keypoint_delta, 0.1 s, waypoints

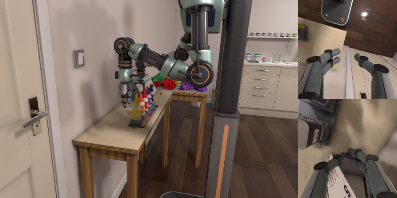R -69 435 1573, -8 100 -1, -98 -8 -16, 3, tips 0 -11 145, 12 8 147, -12 9 147. L -94 279 889, 0 100 0, -2 0 -100, 34, tips 0 26 145, 12 -25 146, -12 -25 146. Base. Camera 513, 1 28 96, 100 -2 0

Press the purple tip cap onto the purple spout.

R508420455497500495508501489t500505498i500498499m500496499 L501500499497501497497500506t500501500i500500500m500500500 B500500500
